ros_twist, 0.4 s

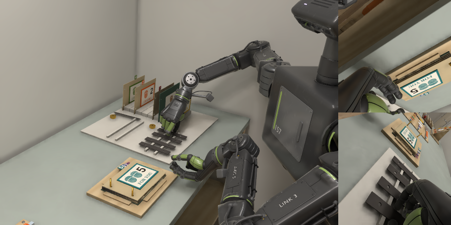R 308 -450 863, 10 -7 -99, 62 78 1, 8, tips 18 30 106, 18 63 108, 6 44 71, -10 40 63, -21 39 57. L 358 -142 939, 83 -56 -1, 7 9 99, 15, tips 16 -32 124, 24 -62 125, 6 -61 126, -10 -40 66, -22 -39 60. Base. Camera 567 738 1528, -18 -89 -42, -98 17 7

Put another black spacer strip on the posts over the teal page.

right_twist: {linear: {x: 0.002, y: 0.000, z: 0.051}, angular: {x: 0.00, y: 0.00, z: 0.00}}
right_gripper: {position: 0.000}
right_thumb: {thumb_x: 0.003, thumb_y: 0.009, thumb_z: -0.004}
right_index: {index_x: 0.001, index_y: -0.006, index_z: -0.002}
right_middle: {middle_x: 0.000, middle_y: 0.000, middle_z: -0.007}
right_ring: {ring_x: 0.000, ring_y: 0.000, ring_z: -0.007}
right_little: {little_x: -0.001, little_y: 0.001, little_z: -0.004}
left_twist: {linear: {x: 0.000, y: 0.000, z: 0.000}, angular: {x: 0.00, y: 0.00, z: 0.00}}
left_gripper: {position: 0.015}
left_thumb: {thumb_x: 0.000, thumb_y: 0.000, thumb_z: 0.000}
left_index: {index_x: 0.000, index_y: 0.000, index_z: 0.000}
left_middle: {middle_x: 0.000, middle_y: 0.000, middle_z: 0.000}
left_ring: {ring_x: 0.000, ring_y: 0.000, ring_z: 0.000}
left_little: {little_x: 0.000, little_y: 0.000, little_z: 0.000}
cmd_vel: {linear: {x: 0.000, y: 0.000}, angular: {z: 0.000}}
